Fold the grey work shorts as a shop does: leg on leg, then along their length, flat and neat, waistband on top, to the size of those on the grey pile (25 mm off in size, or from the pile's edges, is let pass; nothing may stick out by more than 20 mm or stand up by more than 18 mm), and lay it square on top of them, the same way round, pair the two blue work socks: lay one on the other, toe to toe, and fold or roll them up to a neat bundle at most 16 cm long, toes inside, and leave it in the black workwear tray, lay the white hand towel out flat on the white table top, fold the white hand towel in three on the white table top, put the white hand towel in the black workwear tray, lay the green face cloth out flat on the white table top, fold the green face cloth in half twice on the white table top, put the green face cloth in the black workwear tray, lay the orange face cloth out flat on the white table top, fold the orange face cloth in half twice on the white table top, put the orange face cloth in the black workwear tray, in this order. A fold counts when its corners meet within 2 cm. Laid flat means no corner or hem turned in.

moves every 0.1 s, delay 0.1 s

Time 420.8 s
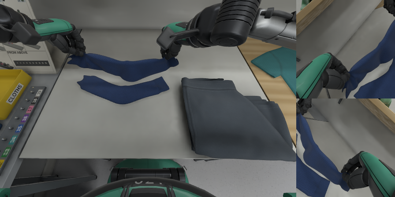C559 R512567331493598517462482591000t513546621i520556625m502556625r488550622l473551610e608538278 L441567335508598517459519411000t518452621i516441625m504449623r488450622l472447609e370530244 E500548

R489500471 L489501474498500501500
R490500473499501500500e494498506 L490501475
R494500483 L494500485
R498500494 L498500495
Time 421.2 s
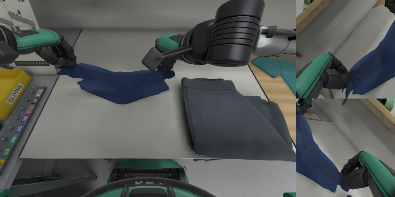C559 R508568320493599516463483591000t513546621i520556625m502556625r488550622l473551610e605538281 L436568324507599516459517411000t518452621i516441625m504449623r488450622l472447609e369529231 E500548

hold
hold
hold
hold
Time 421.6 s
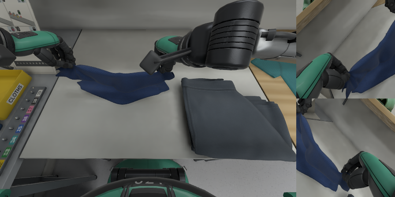C559 R508568319493599515463483591000t513546621i520556625m502556625r488550622l473551610e605538281 L436568324507599515458517411000t518452621i516441625m504449623r488450622l472447609e369529229 E500548

L499499499
hold
L500499500
hold
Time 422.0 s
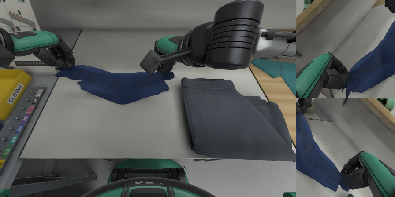C559 R508568319493599515463483591000t513546621i520556625m502556625r488550622l473551610e605538281 L436568324507599515458517411000t518452621i516441625m504449623r488450622l472447609e369529229 E500548

hold
hold
hold
hold
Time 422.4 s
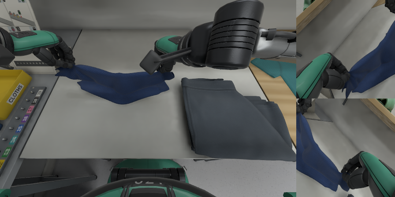C559 R508568319493599515463483591000t513546621i520556625m502556625r488550622l473551610e605538281 L436568324507599515458517411000t518452621i516441625m504449623r488450622l472447609e369529229 E500548

hold
hold
hold
R498508494498500499500 L498508494498500501500
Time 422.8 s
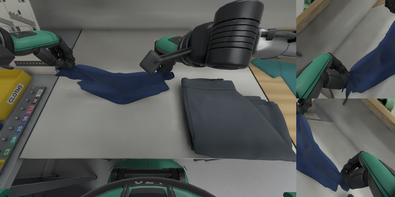C559 R508568319493599515463483591000t513546621i520556625m502556625r488550622l473551610e605538281 L436568324507599515458517411000t518452621i516441625m504449623r488450622l472447609e369529229 E500548

R496517489496500498500 L496517489496500502500
R496520487495500497500 L495520488495501502500
R496519490496500497500 L495519490495501502500
R498515500497500499500 L497516500497500502500
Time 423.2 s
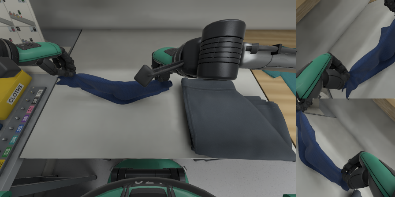C559 R506575315497599510463490592000t513546621i520556625m502556625r488550622l473551610e603540282 L434574320505599509457511410000t518452621i516441625m504449623r488450622l472447609e369528227 E500548

R500511511498500500500 L500512512498500501500
R501510517 L501510517498500501500
R501510518499500499500 L500510517
R501512515 L500512515
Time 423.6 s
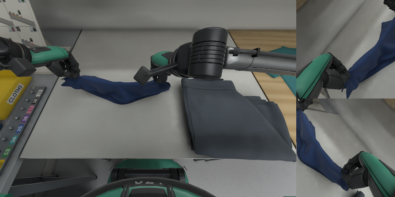C559 R506580319497600507463493592000t513546621i520556625m502556625r488550622l473551610e602542283 L434580324503600506457507410000t518452621i516441625m504449623r488450622l472447609e369529232 E500548

R501514513499500500500e499502500 L501513514499500500500
R501515512499500500500 L501514513
R501514513499500500500 L500515512499500501500
R501514511499500499500 L500515510499500501500
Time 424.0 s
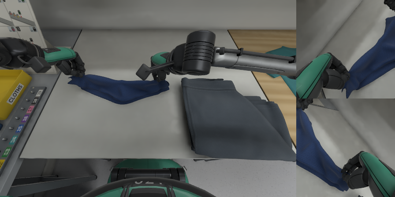C559 R507586325498600505463495593000t513546621i520556625m502556625r488550622l473551610e601544283 L434586330503600504457505410000t518452621i516441625m504449623r488450622l472447609e369531239 E500548

R501513509498500499500 L500513509499500501500
R500513507 L501513508498500501500
R501513507498500500500 L500513507498500501500
R501511505 L500510505499500501500
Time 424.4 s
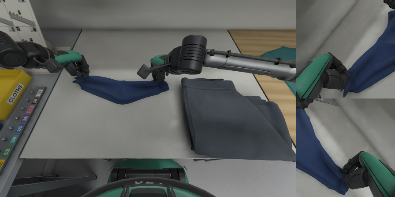C559 R507592329499600502462498593000t513546621i520556625m502556625r488550622l473551610e600546284 L434592334501600501457502410000t518452621i516441625m504449623r488450622l472447609e370533245 E500548

R501508504499500499500 L501508504499500501500
R501507503 L501508503
R501507503 L500507503e501498505
R500505502499500500500 L500504502
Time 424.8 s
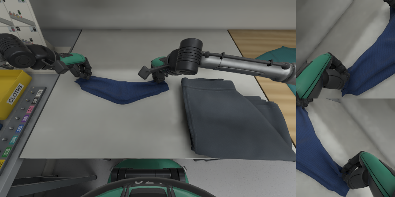C559 R507596331500600501462500593000t513546621i520556625m502556625r488550622l473551610e599547284 L434596336500600500457500410000t518451621i516441625m504449623r488450622l472447609e371535248 E500548

hold
hold
hold
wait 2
R500500498 L501500499
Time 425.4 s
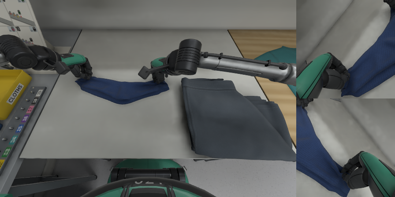C559 R507597332500600500462500593000t513546621i520556625m502556625r488550622l473551610e599548284 L434597336500600500457500410000t518451621i516441625m504449623r488450622l472447609e371534249 E500548

R499500497 L502500497
R498500497 L502500497
R498499497 L502500497
hold
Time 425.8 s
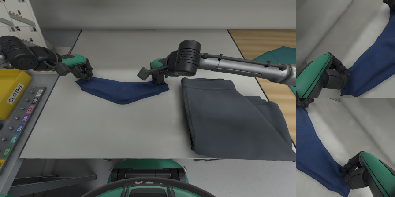C559 R507597331500600500462500593000t513546621i520556625m502556625r488550622l473551610e599548284 L435597336500600500457500410000t518451621i516441625m504449623r488450622l472447609e371534249 E500548

hold
R500500500
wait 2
R500500500t506525487i500481492m502489495r500501500l500501500 Lt501477487i504522491m501505497r500499500
R499500501t504512496i500489496m502494498r500503500l499503500 L501499501t499491496i504514496m501501500r500497500l500497500
R499500502t502494502i498500499m501501499r500508500l501505499 L501499502t497508503i504504499m500494502r500492500l499494500
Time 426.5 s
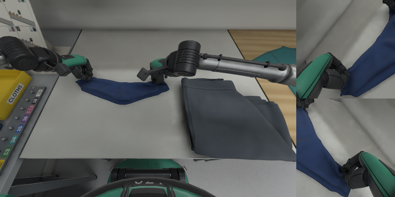C559 R507597330500600500462500593000t514547621i526554625m503556626r488550622l473552610e599548284 L435597335500600500457500410000t518452621i516441626m504449623r488450622l472447609e371534249 E500548

R499500503t501490503i495504500m501500499r500505500l500505500 L501500503t496511504i504502500m500495502r500495500l500495500
Rt502484503i497506500m501504499r500508500l499509500 L501500502t494517503i503498499m500490501r500492500l500493500
R500500502i499504500m501502500r500503500l499505500 L501500502t496513501i502499499m500495500r500497500l501496500
R499500502t500491500i499506500m500506500r500507500l500507500 L501499502t499507500i501496500m500495500r500495500l501495500
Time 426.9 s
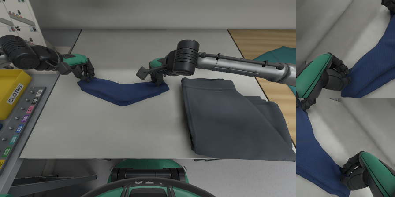C559 R506597331500600500462500593009t515535624i521559625m504559625r488558622l472560609e598548285 L436597336500600500457500410009t515465625i521441625m504441625r488442622l472440609e371534250 E500548

R499500502t500499500i500501500m500501500r500502500l500503500 L501500502t500501500i500498500m500499500r500498500
R499500502t500496500i501505500m500506500r500507500l500507500 L501500502t501503500i499494500m500495500r500494500l500494500
R499500502t499500500i501501500m500502500r500502500l500502500 L501500502t501501500i500497500m500498500r500497500l500497500
R499499503t500494500i500506500m500507500r500507500l500507500 L501499503t501505500i500495500m500495500r500494500l500494500
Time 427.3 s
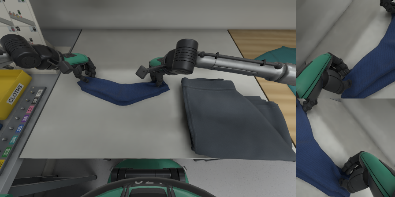C559 R506598332500600500462500593019t515530624i521564625m504563625r488564622l472566609e598549285 L436597337500600500457500410018t515470625i521437625m504437625r487437622l473434609e372535251 E500548

R499499503t500499500i500502500m500502500r500502500l500501500 L501499503t500502500i500498500m500498500r500498500l500498500
R499500502t500494500i500506500m500505500r500506500l500506500 L501500502t500505500i500495500m500494500r500494500l500495500
R499500502t500498500i500502500m500501500r500502500l500501500 L501500502t500502500i500497500m500497500r500497500l500498500
R499500502t500494500i500506500m500505500r500505500l500506500 L501500502t500505500i500495500m500495500r500495500l500495500
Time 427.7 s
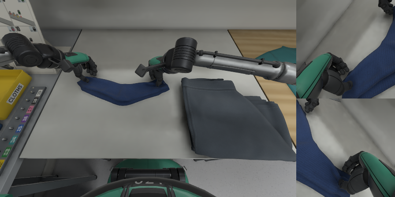C559 R505597334500600500462500593028t515526624i521568625m504568625r488569622l472571609e597549286 L436597338500600500457500410027t515474625i521432625m504432625r487432622l473430609e372535252 E500548

R499499503t500498500i500502500m500503500r500502500l500502500 L502499502t500503500l500498500
R499494503t500494500i500505500m500506500r500505500l500506500e499494503 L502494502t500505500i500495500m500495500r500495500l500495500
R499486502t500499500i500501500m500501500r500501500l500501500 L501486503t500501500i500499500m500498500r500499500l500499500
R499480502t500495500i500504500m500504500r500504500l500505500 L501480502t500505500i500496500m500495500r500496500l500495500
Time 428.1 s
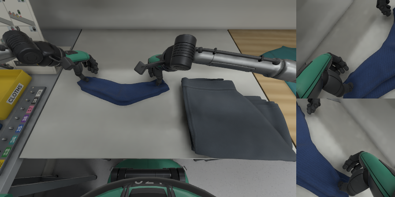C559 R505596335500600500462500593037t515521624i521573625m504573625r488573622l472575609e596548286 L437595339500600500457500410036t515478625i521427625m504427625r487427622l473426609e372535253 E500548

R499479502r500503500 L501479502m500497500l500496500
R500485501 L501484502i500497500
R500493500
hold
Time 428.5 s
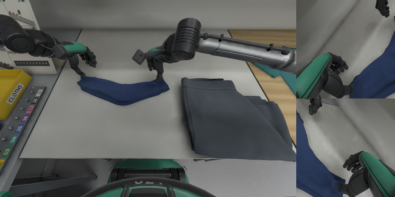C559 R505588335500600500462500593044t515518624i521576625m504576625r488577622l472579609e596544287 L437588340500600500457500410043t515482625i521424625m504424625r487424622l472422609e372533253 E500548

hold
R500500500500499500500t500501500l500499500 L499499499500501500500
R501499499501493501500 L498499499500506500500
R503499498501486501500t500502500r500499500 L496499499500511499500t500499500i500501500m500501500r500501500l500501500
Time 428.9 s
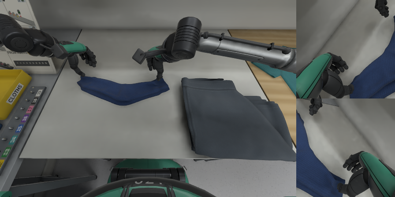C559 R504588335500600500461500592043t515518624i521576625m504576625r488577622l472579609e596544287 L437588340500600500456500410043t515482625i521424625m504424625r487424622l472421609e372533253 E500548

R503499498501483501500t500501500i500499500m500499500 L495500498501513499500
R503499498501483502500i500501500m499500500l501499500 L495500498501514499500i500499500m500499500
R503498498500483502500t501505500i500498500m500499500r500499500 L495499498500514499500i500501500m500501500l500501500
R503498498500483501500t500501500m500498500r500499500l500499500e509494493 L495499498500514498500t500499500r500501500l500501500
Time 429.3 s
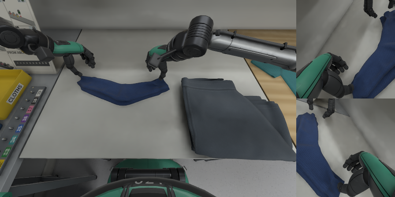C559 R506588335498600501439498579042t515519624i521576625m504576625r488576622l472578609e601544284 L435588340501600501439502421042t515481625i521424625m504424625r487424622l472422609e372533251 E500548

R503498498501483501500t500503500m500499500l500499500 L495499499501514498500t500495499i500502500
R503499498501483502500t500499500m500499500r500499500l500499500 L495499499501514499500t500499500m500501500r500501500l500501500
R503499498500483502500t500499500m500499500 L496500498500514499500t500496500i500501500
R503498499500483502500t500499500i500501500m500501500r500499500l500499500 L496500498500514499500t500501500i500501500m500501500r500501500l500501500
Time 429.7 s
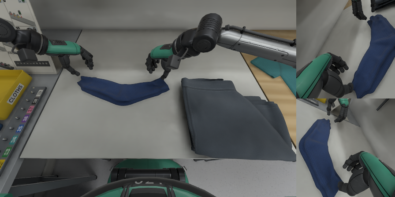C559 R507588334496600502421496561038t515521624i521574625m504574625r488575622l472577609e604543281 L433588339504600501423504436038t515479624i521426625m504426625r487425622l472423609e372534251 E500548

R503498499501483502500i500499500m500499500 L495500498501514499500t500496500i500502500l500501500
R503499498501483501500t500501500m500498500r500499500l500499500 L495499499501514499500t500501500i500501500m500502500r500501500l500501500
R503499497501482501500t500504499m500499500r500499500l500499500 L495499499501514499500m500501500r500501500l500501500
R503499498501482501500t500501500i500499500m500499500r500498500l500499500 L495500498500514499500t500501500i500501500m500501500r500501500l500501500
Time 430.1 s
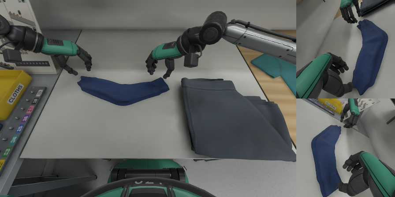C559 R508587333494600502408494538037t515521624i521573625m504573625r488574622l472576609e605543280 L431588339505600502412506454035t515477624i521428625m504427625r487426622l472424609e372534253 E500548

R503498499501483501500t500503500r500499500l500499500 L495500498500514498500
R503498498500483501500t500506499i500497500m500498500r500499500l500499500 L495499499501514499500m500501500r500501500l500501500
R502499498500483502500t500501500i500501500m500500501l500499500 L495499498501513499500t500496499i500501500
R503500498501483502500t500504499i500498500m500498500r500499500l500498500e495501505 L495500498500514499500t500499500m500502500r500502500l500502500
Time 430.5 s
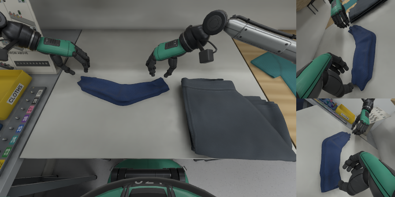C559 R509586332492600501401492513031t515526624i521571625m504572625r488572622l472575609e604544281 L429588338507600502404508473035t515478624i521428625m504428625r487427622l472425609e373535255 E500548

R504504498500483501500t500497501i500499500m500499500 L495504499500515499500t500497500i500501500m500501500e505501513
R505509498500484501500t500498501m500498500r500498500 L496508499500516498500t500500501m500501500
R506512497500485502500t500501500m500499500r500499500 L496509498500516498500t500497500i500502500
R506512497499485502500t500500501i500499500m500499500r500498500l500499500 L496510497499517499500t500500501i500501500m500501500r500501500l500501500
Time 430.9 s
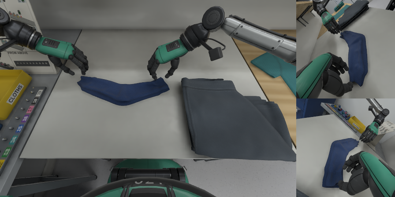C559 R511589331490599499401490488032t515524624i521570625m504571625r488571622l472573609e602546282 L427590337510599500401510496031t515476624i521430625m504429625r488429622l472427609e375536260 E500548

R505511497499485501500t501500500m500499500r500499500 L495509498499517499500t500497499
R505511497500486501500t500499500 L496509499500515498500t500501500
R503507498500491501500 L497506499500509499500
hold
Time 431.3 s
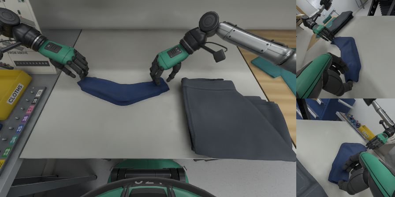C559 R513594330488599496406487467030t515524624i521570625m504569625r488570622l472572609e599549283 L426594336512599497403513519029t515474624i521431625m504430625r488430622l472428609e378539265 E500548

hold
hold
R502503500 L501502500
R503506501 L501505500
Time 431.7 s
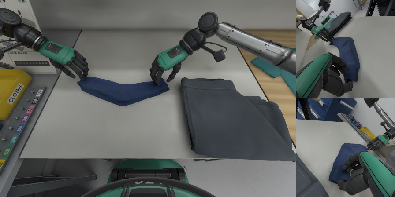C559 R513594330488599496407487466030t515524624i521570625m504569625r488570622l472572609e598550284 L425594336512599497403512520030t515475624i521431625m504430625r488430622l472428609e379539266 E500548

R504507501 L501507500
R503506500 L501506500
R502504500 L500504499
hold
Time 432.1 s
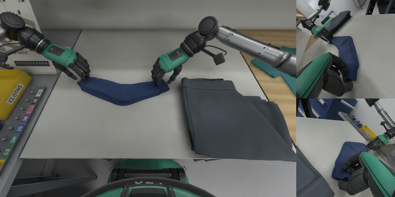C559 R515597330488599496407487466030t515524624i521570625m504569625r488570622l472572609e599551283 L426597336512599497403512520030t515475624i521431625m504430625r488430622l472428609e379540267 E500548

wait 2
R500500500 L501500500
R500501500 L501501500
R500503499 L501503500
R499503499 L500503500
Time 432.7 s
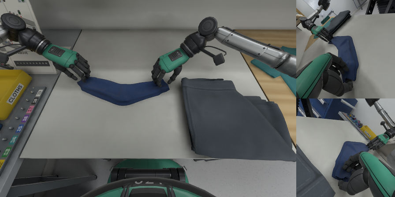C559 R515598330488599496407487466030t515524624i521570625m504569625r488570622l472572609e599551283 L426597336512599497403512520030t515475624i521431625m504430625r488430622l472428609e379540267 E500548

R499503500 L500503500
R500503500 L500503500
R500503499 L501503499
R500504499 L501504499
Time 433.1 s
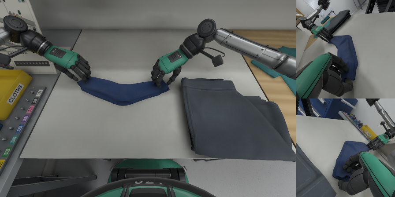C559 R514599330488599496407487466030t515525624i521570625m504569625r488570622l472572609e598552283 L426599336512599497403512520030t515475624i521431625m504430625r488430622l472428609e379541267 E500548

hold
R500503500 L500503500
Ri500501500r500496500l500496500 Lr500504500l500504500
Rt501506499i500497500m500498499r500495500l500494500 Lt501493499i500503500m500501500r500505500l500505500
Rt501515496i500493498m500495498 Lt501484496i500507498m500504499
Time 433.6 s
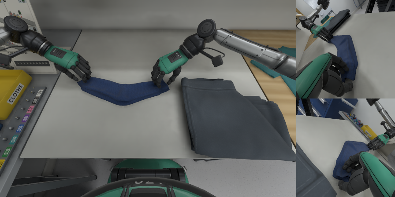C559 R514599330488599496407488466030t515525624i521570625m504569625r488569622l472571609e598552283 L426599336511599497403512520030t515476624i521431625m504430625r488431622l472429609e379541267 E500548

Rt502524493i500488497m500493498 Lt502474492i499512497m500506498
R500502500500500500500t502518495r500498500l500498500 Li499511497m500506498r500502500l501502500
Rt501507499i500496500r500498500l500498500 L500501499t500495499i500504500m500503500r500503500l500503500
R500501500t498481506i500507503m500503502r500503500l500503500 Lt499508503i500498501r500503500l500504500
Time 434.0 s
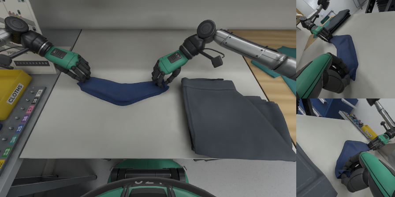C559 R514599330488599496407488466003t516544619i521560623m504564624r488565622l472566609e598552283 L426599336512599497403512520002t516454618i520440623m504435623r488435622l472433609e379541267 E500548

R500502500t498477506i500508503m500504502 L500502500t499510504m500500501r500503500
R500500500i500509502m500505502 L500500500i500498501m500500501r500503500l500503500
Rt499486502i500506501
Rt500489501i500502500m500503501 Lt500501501
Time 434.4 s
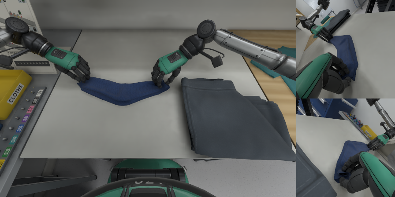C559 R514599330488599496407488466022t515530624i521567626m504567625r488567622l472569609e598552284 L426599336512599497403512520010t515463622i520439624m504436624r488439622l472437609e379541267 E500548

Rt500490501i500498500m500499500 Lt500499500m500501500
hold
Lt500510502i500494501m500496501r500493500l500492500
Li501493501
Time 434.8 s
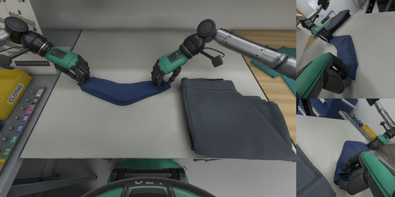C559 R514599330488599496407488466027t515526624i521568626m504567626r488567622l472569609e598552283 L426599336512599497403512520011t515464623i521439624m504437624r488440622l472438609e379541267 E500548

R501503500 Li501493502m500495502r500494500
Rt500494502 Lt499508501m500497501
Lt499508501i499500500
Lt499508501i500502499
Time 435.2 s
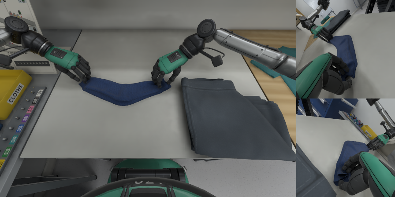C559 R514599330488599496407488466027t515525624i521567626m504567625r488567622l472569609e598552284 L426599336512599497403512520022t515469624i521431626m504432626r488433622l472430609e379541267 E500548

Rt501495501 Lt499508501i500502499
Lm500501500
Lt500508501
Rt501496501
Rt501496501i500499500r500499500 Lt500500501i500503500m500504500r500503500l501503500
Rt501497500 Lt500496499m500502499r500505500l500506500
R501503500 Lt501484496i499508498m500505498
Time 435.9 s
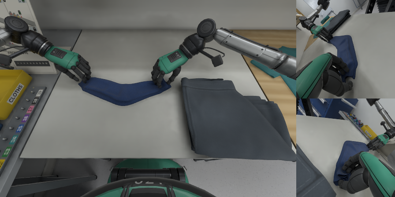C559 R514598330489599497407488466026t515526625i521567626m504567625r488567622l472569609e598552284 L426599336512599497403512520025t515473624i521434625m504433626r488434622l472431609e379541267 E500548

Lt503473490i499513495m500508497r500504500l500505500
R500502500t501497500 Lt502477492i499511496m500507498
L500501500t501490496i500506498r500502500
L500502500t500501501i500502500m500500501r500502500l500502500
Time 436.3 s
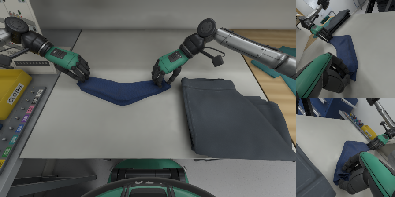C559 R514599330489599496407488466026t515526624i521566626m504567625r488567622l472569609e599551283 L426599336512599497403512520000t516456619i520442623m504440623r488439622l472437609e379541267 E500548

Rt500498501 Lt499506503i500500501r500503500l500503500
R500503500 L500502500t499507503i500499501m500499501
Lt499507502m500499501r500503500l500502500
Rt500499500 L500503500t500505501l500502500
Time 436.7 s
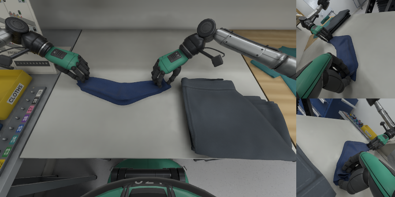C559 R514599331489599496407488466026t515526625i521566626m504567625r488567622l472569609e598552284 L426600336512599497403512520005t516461622i520442624m504440623r488442622l472440609e379541267 E500548

Lt500504501i500498501
Rt500502500i500497500m500499500r500496500l500496500 Lt500500501i500499501m500500501
Rt501508498i500495498m500498499r500493500l500493500 Lt500498500i500501500
Rt500503500i500498500m500497500r500498500l500498500 Lt499506502i501496501m500497502r500494500l500494500
R500500501500500500500t500506499i500496499m500498500r500496500l501495500 L500500501500500500500t499507502i501495502
